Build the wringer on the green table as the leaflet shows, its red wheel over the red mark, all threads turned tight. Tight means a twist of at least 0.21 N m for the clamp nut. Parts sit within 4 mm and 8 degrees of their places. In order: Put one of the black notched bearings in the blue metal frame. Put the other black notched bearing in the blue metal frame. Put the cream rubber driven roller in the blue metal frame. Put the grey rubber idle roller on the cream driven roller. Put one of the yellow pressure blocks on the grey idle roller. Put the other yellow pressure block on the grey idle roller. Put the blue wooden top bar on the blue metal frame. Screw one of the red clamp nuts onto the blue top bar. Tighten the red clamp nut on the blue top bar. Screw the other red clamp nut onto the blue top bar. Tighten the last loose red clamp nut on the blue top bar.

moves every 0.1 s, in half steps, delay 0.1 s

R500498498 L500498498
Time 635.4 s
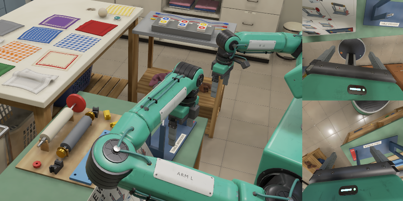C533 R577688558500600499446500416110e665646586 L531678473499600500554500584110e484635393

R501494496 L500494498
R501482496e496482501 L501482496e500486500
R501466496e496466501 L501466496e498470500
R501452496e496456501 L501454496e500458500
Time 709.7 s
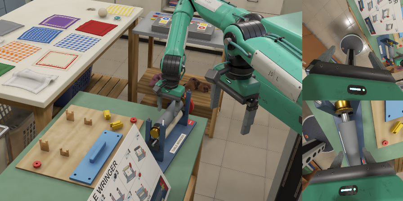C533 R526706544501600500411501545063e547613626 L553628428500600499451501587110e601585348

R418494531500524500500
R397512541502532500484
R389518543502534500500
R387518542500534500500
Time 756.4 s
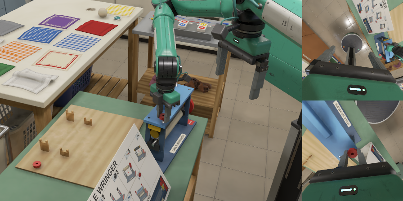C533 R520693513501600500565499424029e520613602 L553603428500600499451501587110e601560348

R502502500
hold
R502500500
R502502500
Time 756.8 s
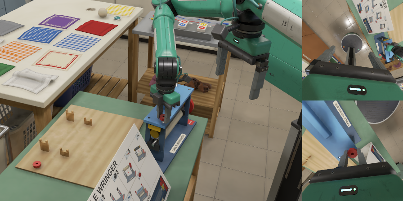C533 R520694513501600500565499424029e520613602 L553603428500600499451501587110e601560348

R502502500
R502502500
R502504500
hold
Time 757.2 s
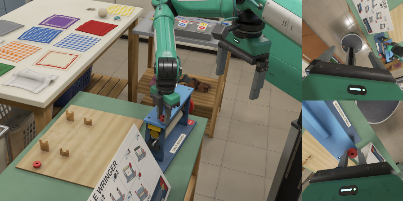C533 R520695513501600500565499424029e520614602 L553603428500600499451501587110e601560348

R502502500
R502502500
R500502500
R500502500
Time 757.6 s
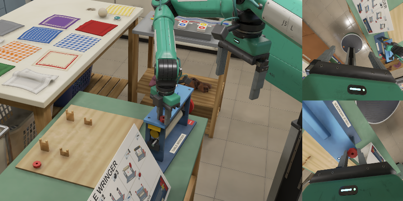C533 R520696512501600500565499424029e520614602 L553603428500600499451501587110e601560348

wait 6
R500502498
R498502500
R498502501
hold
R500502502
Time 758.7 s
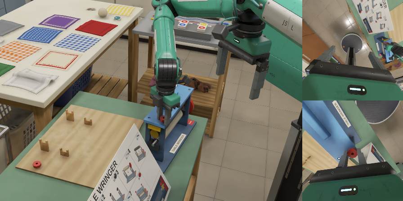C533 R520696512501600500565499424029e520614602 L553603428500600499451501587110e601560348

hold
R501502502
hold
R504504501
hold
R504502499
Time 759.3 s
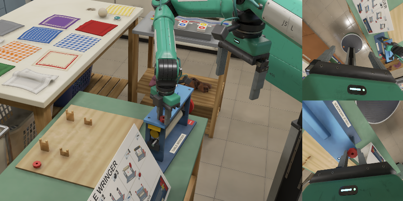C533 R520696512501600500565499424029e520614602 L553603428500600499451501587110e601560348

R503502497
hold
hold
R501502496
R499502494
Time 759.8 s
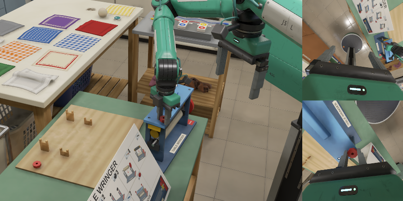C533 R520696512501600500565499424029e520614602 L553603428500600499451501587110e600560348

R499502496
R497502495
R497502497
R499502498
R500502500
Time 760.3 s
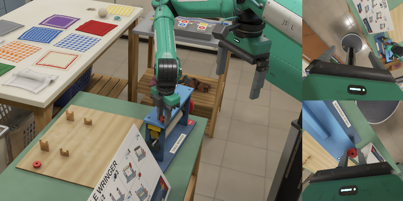C533 R520696512501600500565499424029e520614602 L553603428500600499451501587110e601560348

R502502500
R503502503
hold
R505502503
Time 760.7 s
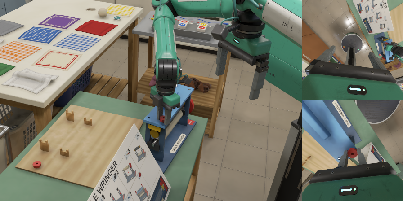C533 R520696512501600500565499424029e520614602 L553603428500600499451501587110e601560348

hold
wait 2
R505502505
R506502508
hold
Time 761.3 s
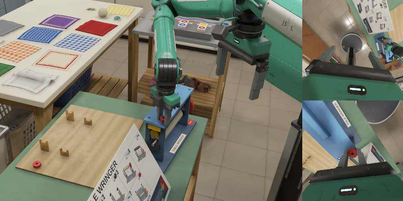C533 R520696512501600500565499424029e521614602 L553603428500600499451501587110e601560348

R506504508500500500500
R505504505
R505506503
R504504501500500498500
R504502501
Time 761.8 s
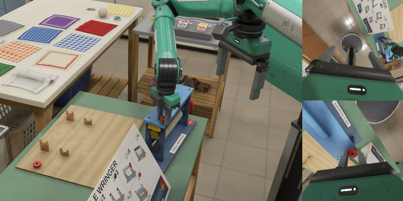C533 R520696512501600499565499424029e521614602 L553603428500600499451500587110e601560348

R502500499
R502498499
R500498498
R501500496
hold
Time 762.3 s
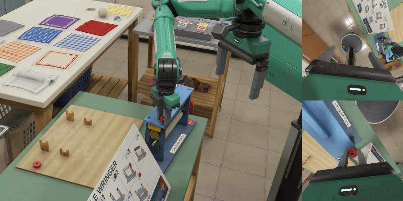C533 R520696512501600500565499424029e521614602 L553603428500600499451501587110e601560348

R505502497
R510502494
R510502492
R511502490
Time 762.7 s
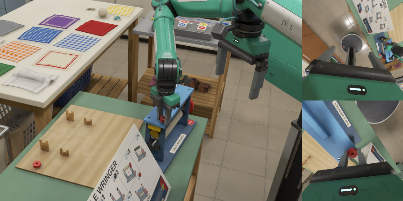C533 R520696512501600500565499424029e520614602 L553603428500600499451501587110e601560348

R508502492
R505500495500498500500
R505500497
hold
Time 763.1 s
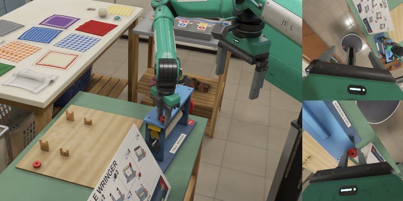C533 R520696512501600500566499425029e520614602 L553603428500600499451501587110e601560348

R504498499
R502496500
R501494502
R501496502
R501498502
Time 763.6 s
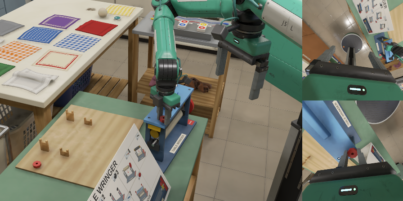C533 R520696512501600500566499425029e521614602 L553603428500600499451501587110e601560348

R501502502500502502500
R501504502
R501506502
R501504502500500500500
hold
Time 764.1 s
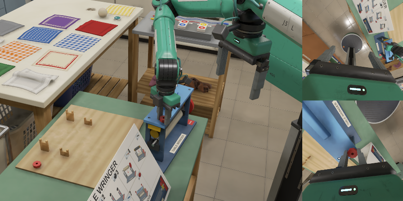C533 R520696512501600499565499424029e521614602 L553603428500600499451501587110e601560348

R498504508
R500502508
R502502509
R502502507
R503498503
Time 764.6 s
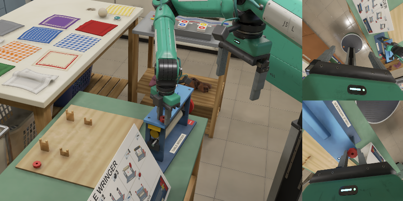C533 R520696512501600499565499424029e521614602 L553603427500600500451500587110e601560348

R504496501
R504496499
R504498499
R504500499
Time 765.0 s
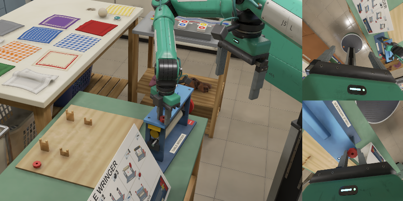C533 R520696512501600499565499424029e521614602 L553603428500600499451501587110e601560348

R504504499
hold
R502504499
R502504499500498500500
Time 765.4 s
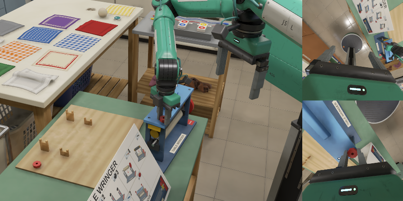C533 R520696512501600499565499424029e521614602 L553603428500600499451501587110e600560348

R502502500
R500502500
R502502499
hold
R503502497
R503502495
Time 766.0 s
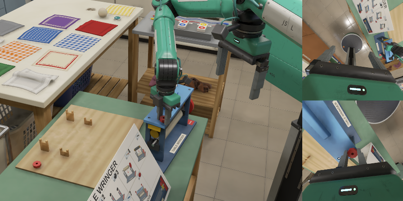C533 R520696512501600499566499425029e521614602 L553603428500600499451501587110e601560348

R504502493
R502502490
R503502488
R503500488
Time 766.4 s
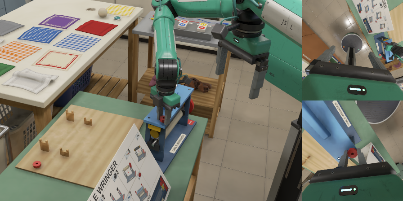C533 R520696512501600500566499425029e520615602 L553603428500600499451501587110e601560348

R502498490
R501494494
R503494497
R502496499
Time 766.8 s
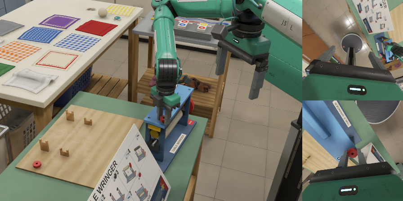C533 R520696512501600500566499425029e520615602 L553603428500600499451501587110e601560348

R502498499
R502502499
R502504499
R502506499
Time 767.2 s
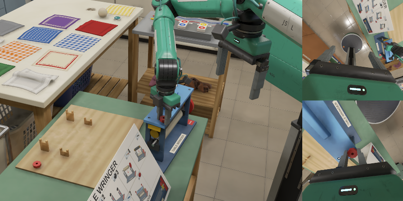C533 R520696512501600500566499425029e521614602 L553603428500600499451501587110e601560348

R502504499
R502504500
R502502500
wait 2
R500502500
R498502500
hold
R497502497
R492502498
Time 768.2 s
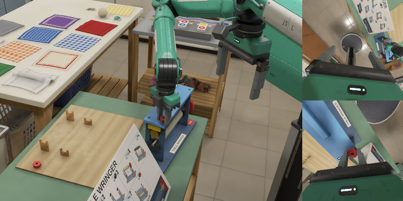C533 R520696512501600500566499425029e521614602 L553603428500600499451501587110e601560348

hold
R490502500
hold
R494502501500502502500
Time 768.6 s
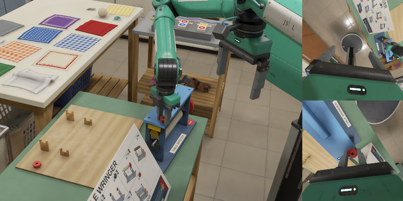C533 R520696512501600500566499425029e521614602 L554603428500600499451500587110e601560348

R498502500
R500502500
R504502501
R506502501
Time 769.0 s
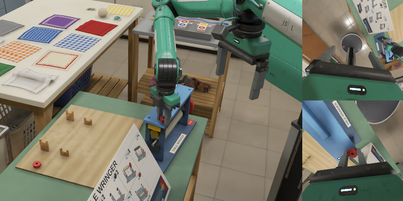C533 R520696512501600500565499424029e521614602 L553603428500600499451501587110e601560348

hold
hold
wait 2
R504502501
R503502503
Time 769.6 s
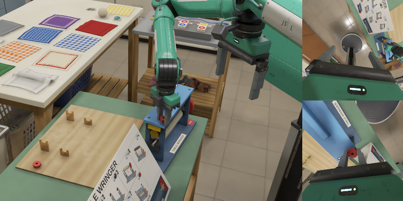C533 R520696512501600499565499424029e521614602 L553603428500600499451501587110e601560348

R503502505
R502502507
R500502508
R502504511
R502502511
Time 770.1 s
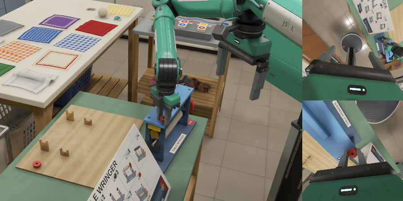C533 R520696512501600499565499424029e521614602 L553603427500600499451500587110e601560348

R502500509
R501498504
R501496502
R502498500
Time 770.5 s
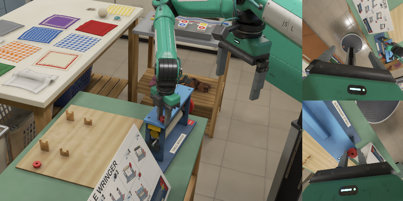C533 R520696512501600499565499424029e521614603 L553603428500600499451501587110e601560348

R502500500
R501504502
R501506502
hold
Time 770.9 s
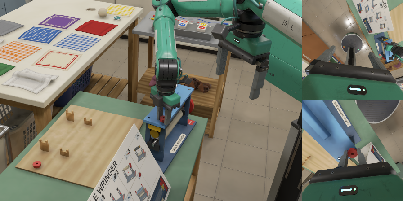C533 R520696512501600499565499424029e521614602 L553603428500600499451501587110e601560348

R502504500
hold
hold
R502502499
R502502500
